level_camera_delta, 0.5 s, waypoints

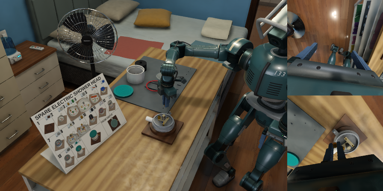R 112 871 1053, -1 100 1, 45 1 -89, 13. L 490 765 639, 0 100 0, -76 0 65, 110. Base. Camera 1802, 0 61 79, 100 0 0

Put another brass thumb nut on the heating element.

R490493432500450500496 L500500500
